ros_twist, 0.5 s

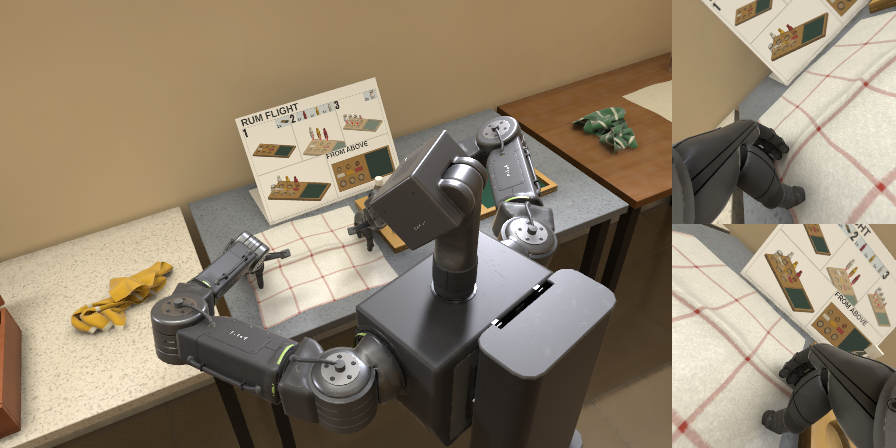R 526 -219 13, 3 -1 -100, 94 -34 3, 44, tips 13 10 104, 17 68 105, 3 67 105, -11 68 103, -23 70 92. L 614 56 13, 2 -1 -100, -94 34 -2, 44, tips 12 -11 105, 18 -68 106, 3 -68 105, -10 -68 102, -23 -69 92. Base. Camera -339 480 991, 63 -45 -64, -64 -77 -9

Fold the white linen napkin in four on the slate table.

right_twist: {linear: {x: 0.001, y: 0.000, z: 0.000}, angular: {x: 0.00, y: 0.00, z: 0.00}}
right_gripper: {position: 0.029}
right_thumb: {thumb_x: -0.001, thumb_y: 0.002, thumb_z: 0.000}
right_index: {index_x: 0.000, index_y: -0.012, index_z: 0.000}
right_middle: {middle_x: 0.000, middle_y: -0.009, middle_z: 0.000}
right_ring: {ring_x: 0.000, ring_y: -0.014, ring_z: 0.000}
right_little: {little_x: 0.000, little_y: -0.010, little_z: 0.000}
left_twist: {linear: {x: 0.000, y: 0.000, z: 0.000}, angular: {x: 0.00, y: 0.00, z: 0.00}}
left_gripper: {position: 0.030}
left_thumb: {thumb_x: 0.000, thumb_y: 0.007, thumb_z: 0.000}
left_index: {index_x: 0.001, index_y: 0.014, index_z: 0.000}
left_middle: {middle_x: 0.000, middle_y: 0.012, middle_z: 0.000}
left_ring: {ring_x: 0.000, ring_y: 0.012, ring_z: 0.000}
left_little: {little_x: 0.000, little_y: 0.010, little_z: 0.000}
cmd_vel: {linear: {x: 0.000, y: 0.000}, angular: {z: 0.000}}
